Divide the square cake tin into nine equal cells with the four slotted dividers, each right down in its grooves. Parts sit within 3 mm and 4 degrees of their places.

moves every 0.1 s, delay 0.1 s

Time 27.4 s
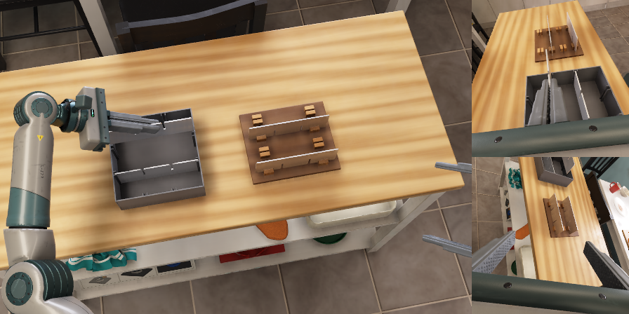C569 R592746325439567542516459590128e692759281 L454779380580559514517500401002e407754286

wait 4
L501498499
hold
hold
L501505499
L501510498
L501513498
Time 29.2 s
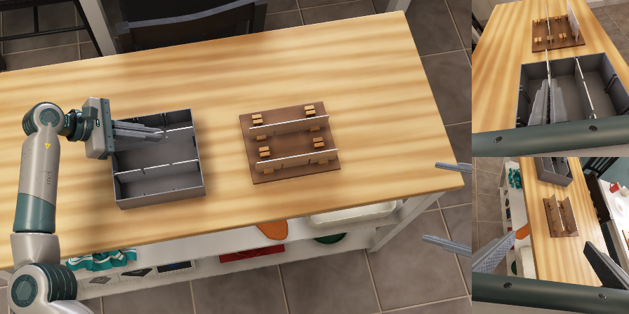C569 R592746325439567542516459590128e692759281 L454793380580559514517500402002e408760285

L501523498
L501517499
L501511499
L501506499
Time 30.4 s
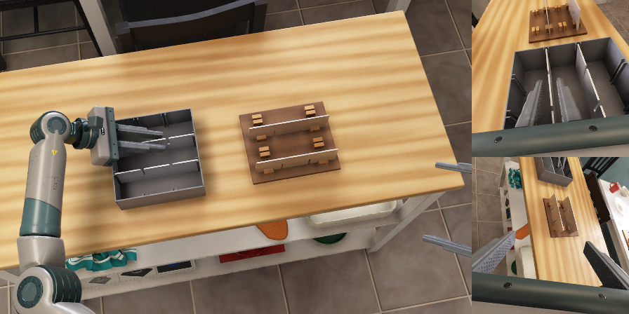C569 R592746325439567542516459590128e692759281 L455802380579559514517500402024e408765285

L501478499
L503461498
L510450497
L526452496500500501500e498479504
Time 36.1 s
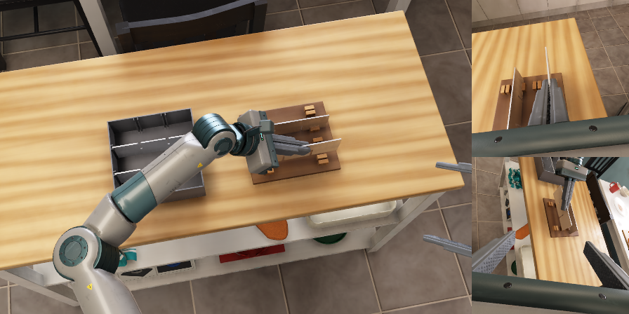C569 R592746325439567542516459590128e692759281 L539785369575564517522501402002e427759301

L473468504500478499500
L463479504500477499500
L458488505500477499500
L455494505500477500500
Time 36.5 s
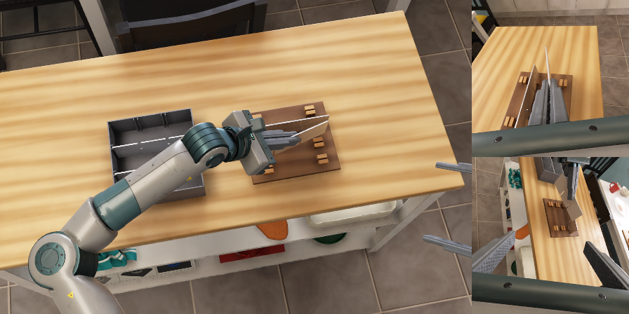C569 R592746324439567542516459590128e692759281 L530776371569564535545500411002e419750297

L454497505500477500500e472489477
L453498504500476500500
L453499504500476500500
L452499504500476500500
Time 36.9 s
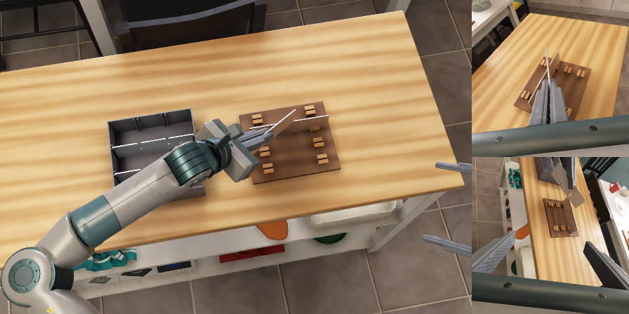C569 R592746325439567542516458590128e692759281 L515775373557563552567500426002e410746289

L452499504500476500500
L452499503500476500500
L452499503500476500500
L452499503501476500500
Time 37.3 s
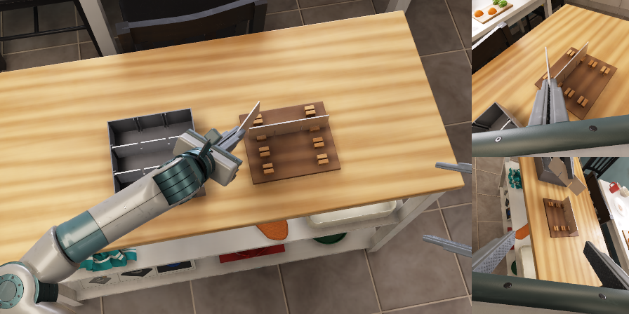C569 R592746325439567542516459590128e691759281 L499775374541563566585500447002e403746283

L452499503501476500500e492499490
L452499502500476501500
L451500502500476501500
L452502501500476500500
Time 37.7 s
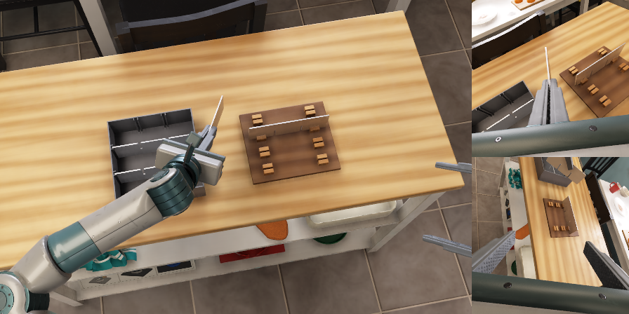C569 R592746325439567542516459590128e691759281 L483775376521563574596500472002e400746279

L452505501500476500500
L452508501500476500500
L454510501500476500500e498504498
L461510500500480501500
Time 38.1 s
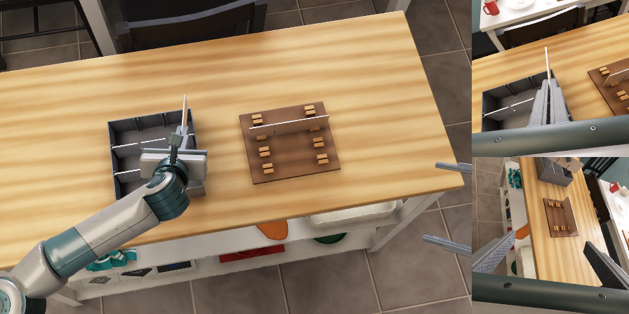C569 R592746325439567542516459590128e692759281 L468777376501563577600500499002e398747277

L470509499500484501500
L482505499500490501500
hold
hold
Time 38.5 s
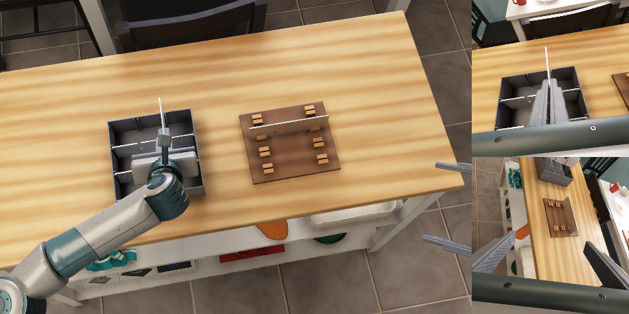C569 R592746325439567542516459590128e691759281 L458780376487564576599501516002e398748276

hold
hold
L501504498
L501510498501500499500
L501513498
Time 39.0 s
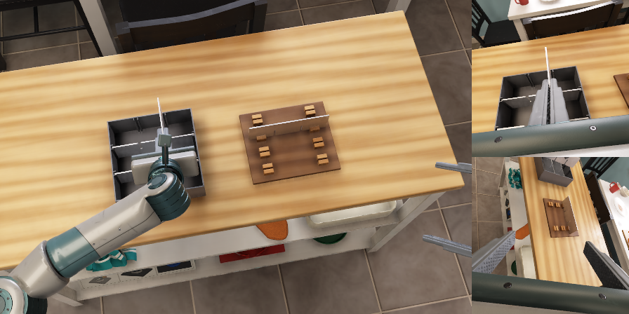C569 R592746325439567542516458590128e691759281 L458780377486563576599501517002e398749277

L500512499
L500511499
L500512499
L500517499
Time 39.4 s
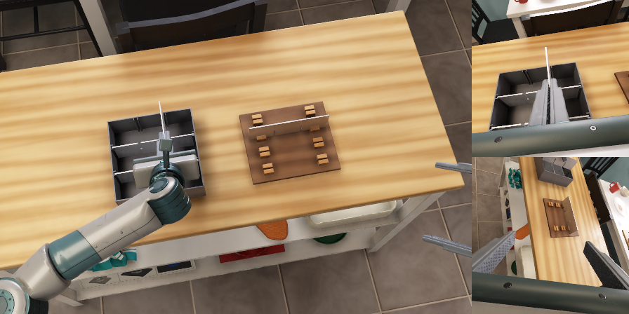C569 R592746325439567542516459590128e691759281 L458785376487563576599500517002e398751276

L500522499
L500527498e501512499
L500528498
L500527498
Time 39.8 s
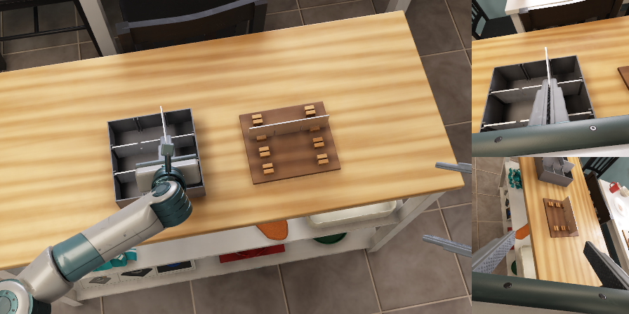C569 R592746325439567542516459590128e691759281 L458792376487563576599500517002e398755276

L499524499
L500518499
L500512499
hold
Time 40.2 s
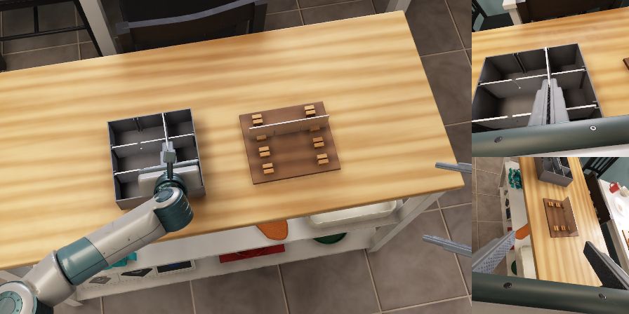C569 R592746325439567542516459590128e691759281 L458801376487563576599500517002e398759275

hold
hold
L500501499501500500522
hold
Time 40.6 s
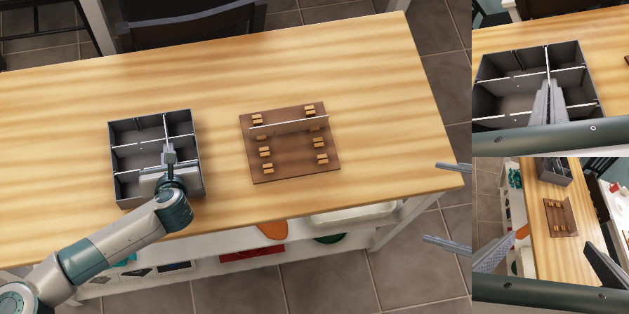C569 R592746324439567542516458590128e691759281 L458802376487564576599500517002e398760275

hold
hold
L499497499
L499489499
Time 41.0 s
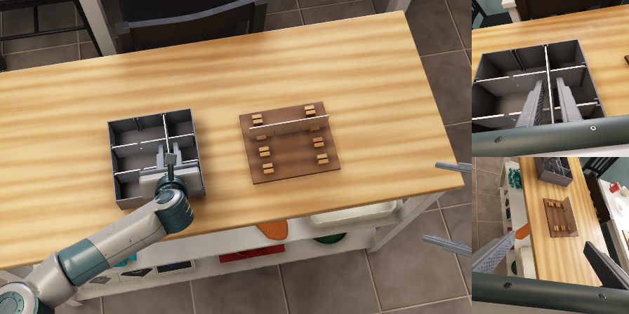C569 R592746325439567542516459590128e691759281 L459802376487563577599500517024e398760275

L500478499
L502465500500503500500
L507456500500507500500e495475499
L517455503500514500500
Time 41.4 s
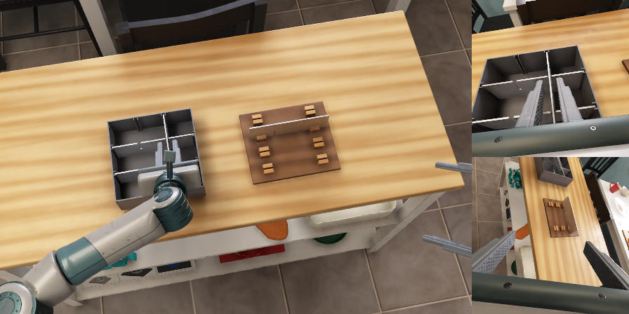C569 R592746325439567542516459590128e691759281 L459797376487563577599500516024e398758275

L528461506500519499500
L539475508500523499500
L547486510501525499500
L552495511501525499500e510497513
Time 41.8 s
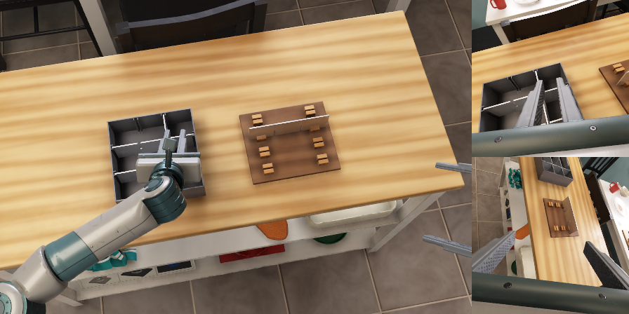C569 R592746324439567542516458590128e692759281 L466784378502563578600500498024e397750275

L553499511501525499500
L553500510501525500500
L553500509501525499500
L552500509501525499500
